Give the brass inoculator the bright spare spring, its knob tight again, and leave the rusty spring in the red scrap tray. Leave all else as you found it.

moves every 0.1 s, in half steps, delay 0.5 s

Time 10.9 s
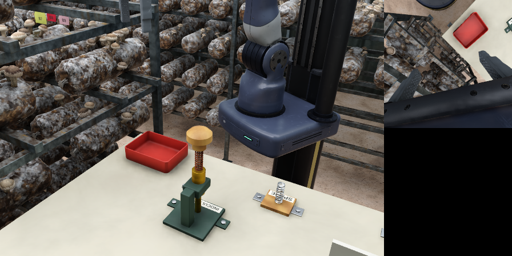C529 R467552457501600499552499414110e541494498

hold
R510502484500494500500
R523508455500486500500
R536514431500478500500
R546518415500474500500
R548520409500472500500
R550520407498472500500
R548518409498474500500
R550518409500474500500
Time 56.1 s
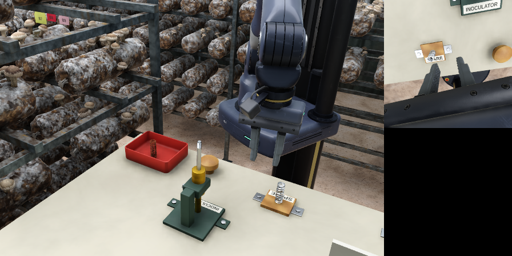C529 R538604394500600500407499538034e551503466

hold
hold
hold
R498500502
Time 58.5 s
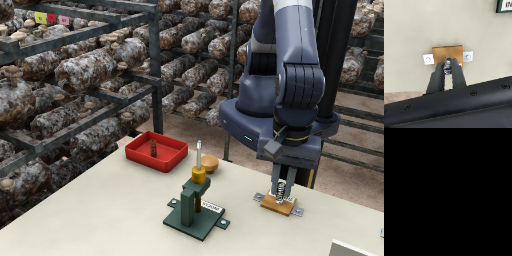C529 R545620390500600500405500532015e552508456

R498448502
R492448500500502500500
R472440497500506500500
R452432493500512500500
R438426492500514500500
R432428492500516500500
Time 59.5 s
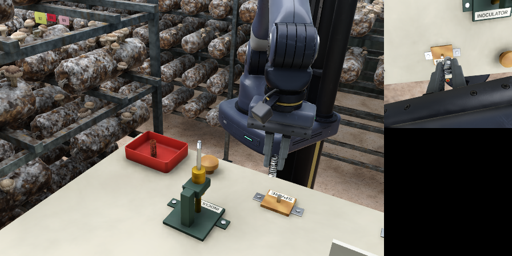C529 R537600389500600500407500538015e551504463

R428446490500514500500
R434458492500512500500
R446478493500510500500
R462496497500508502500
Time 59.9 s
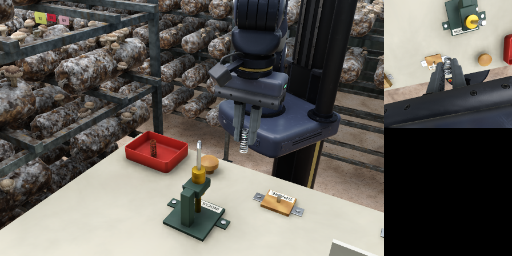C529 R522585387500600499412500548015e546504465

R480512498
R494520502
R500514504
hold
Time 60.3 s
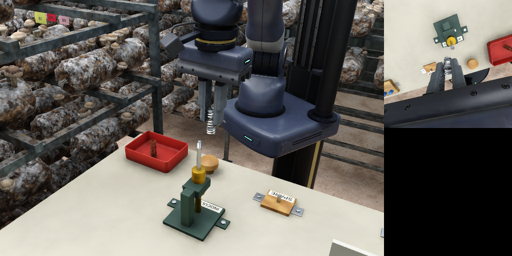C529 R506575384500600500418500557015e540506462

R502498502
hold
hold
hold
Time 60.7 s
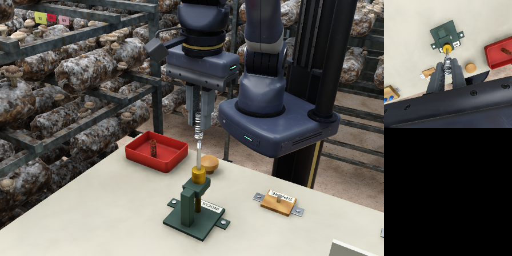C529 R503578384499600500419500559015e537508460

hold
R500500504
R500504504
R500506502
R500508502
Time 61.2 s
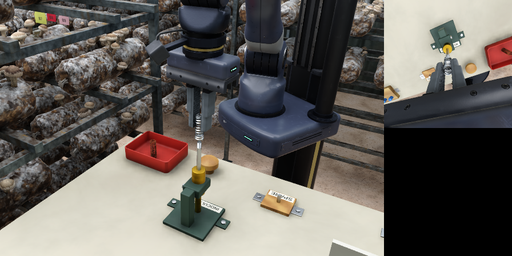C529 R503578384499600500419500559015e537508460

R500510502
R500506504
R500502504
hold
hold
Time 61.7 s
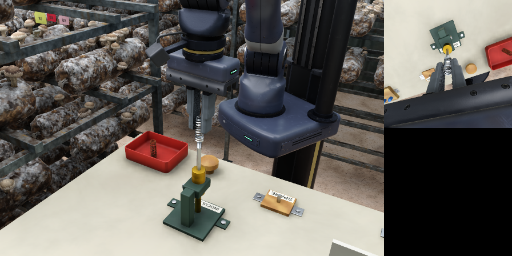C529 R503579384499600500419500559015e537508460

R500518502
R500538502
R500546502
R500544504
R500540504
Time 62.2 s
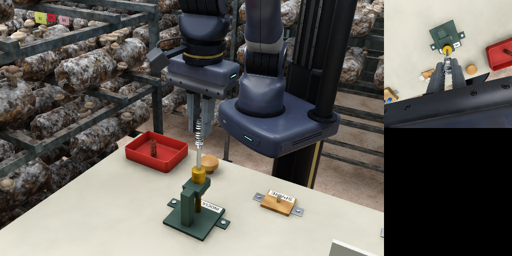C529 R503580384499600500419500559015e537508460

R500530502500500498519
R500516502
hold
hold
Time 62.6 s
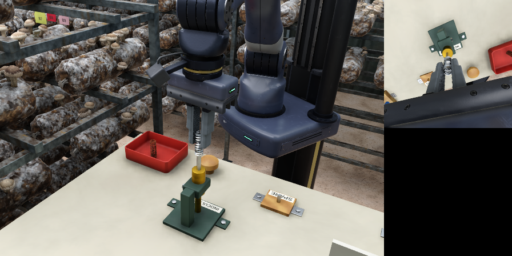C529 R503587383499600500419500559015e537509459

hold
hold
hold
hold
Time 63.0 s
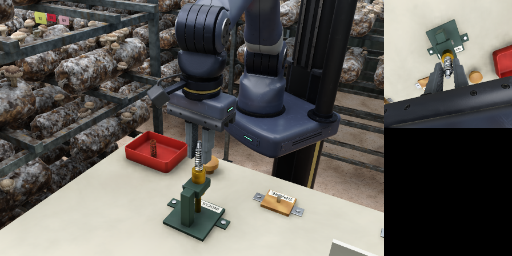C529 R503594384500600500419500559024e536511457

R500470504
R500442504
R500434504
R500444506500500500536
R505466522
R509490546500502500500
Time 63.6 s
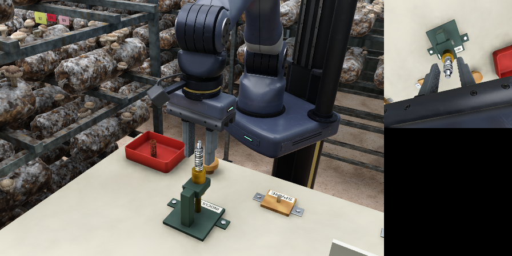C529 R503594384500600500419500559034e536510457

R512518568500504500500
R514538582500504500500
R516552586500504500500
R516558584500504500500
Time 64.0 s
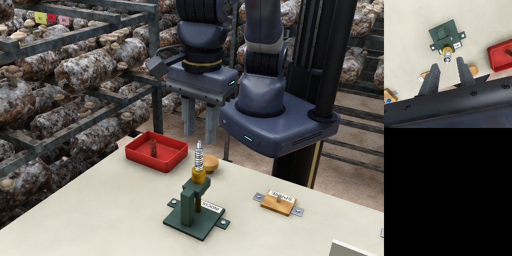C529 R503582384500600500419500559036e537508460

R514564580500504500500
R512570572500506500500
R509570558
R507570544500502500500
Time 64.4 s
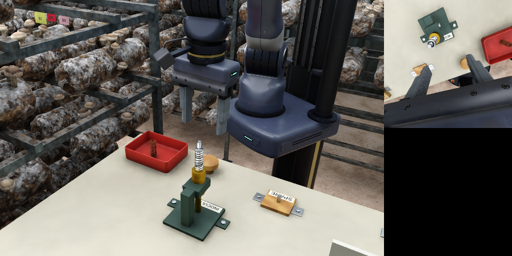C529 R506585397500600500421500561070e540502470

R505558524500502500500
R502544512
R500522506
R500506504
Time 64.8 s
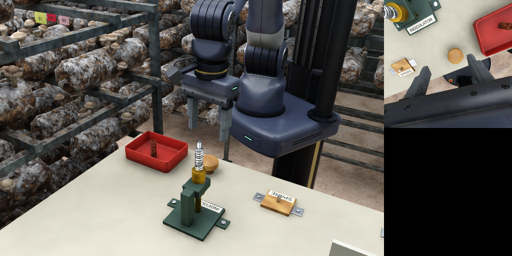C529 R509599413500600500423500564070e543498479

hold
hold
R500526500500500500496
R500552500
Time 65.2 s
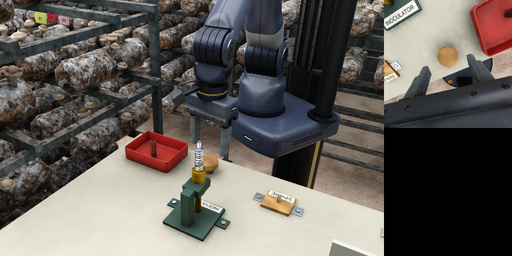C529 R510612420500600500424500565070e541499477

R500554500
R500538502
R502520502
hold
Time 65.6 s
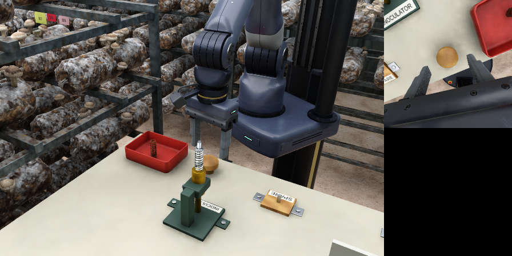C529 R510614420500600500424500565069e541499477

R500498502
R498498502500500500460
R500498502500500500460
R500498502500500500460
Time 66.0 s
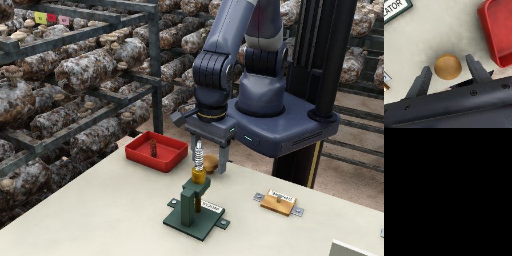C529 R510624420500600500424500565066e538503470

hold
hold
R500500502500500500460
R500500502500500500460
R500498502500500500460
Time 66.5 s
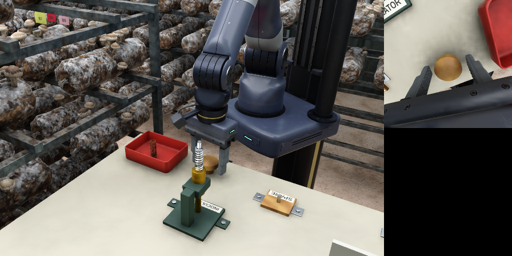C529 R510624420500600500424500565066e537503470

R500498502500500500490
R500500500500500500490
R500500502500500500490
hold
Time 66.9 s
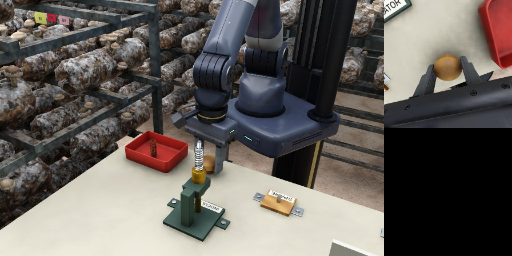C529 R510624420500600500424500565046e537503470

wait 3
R500470500
R498440496
R496418484500498500500
R493408468500496500500
R491404454500496500500
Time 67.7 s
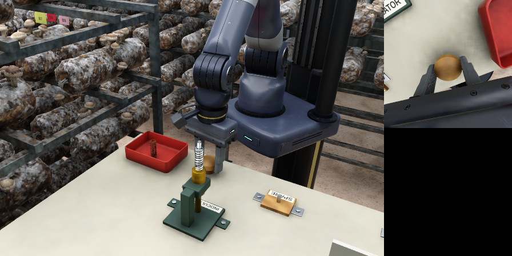C529 R510624420500600500424500565045e537503470

R489406446500496500500
R489410440
R488414436500496500500
R486418432
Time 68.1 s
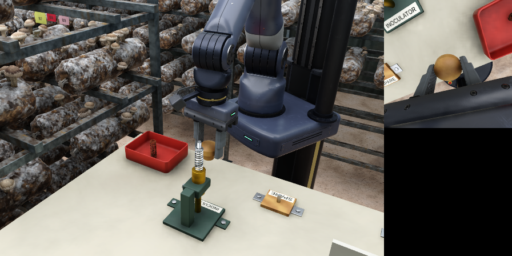C529 R510611417500600500423500564045e540500475

R486426432500496500500
R486438432
R487458440498498500500
R489488454498498500500
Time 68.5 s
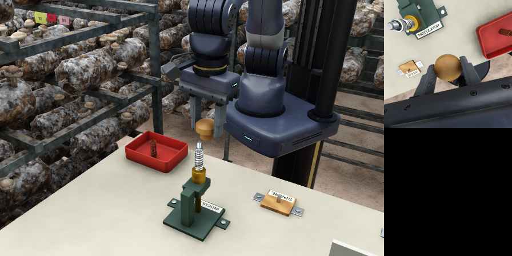C529 R507590404500600500422500562045e542500475

R493516470
R498528486
R500526498
R500516504
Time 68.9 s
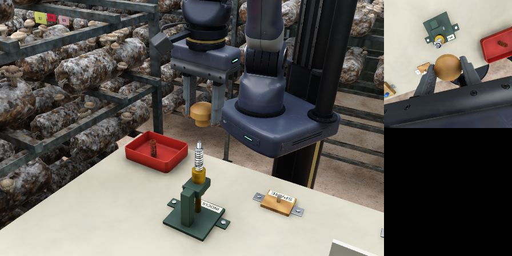C529 R504576389500600501420500560045e539504467

hold
hold
hold
R502500502
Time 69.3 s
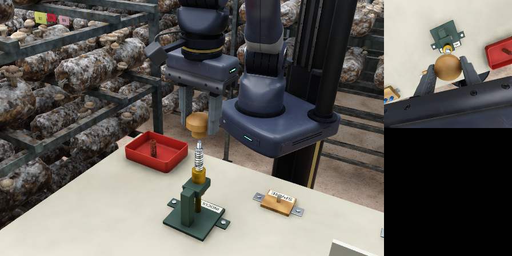C529 R503579383500600500420500559045e537509460

R502502502
R502504504500498500500
R500506504
R500506504
R500508502
R500508502
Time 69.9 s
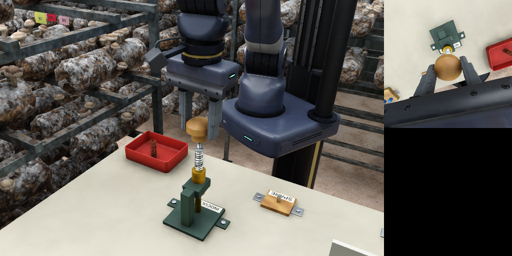C529 R503580383500600500420500559045e537509460

R500508502
R500504502
hold
hold
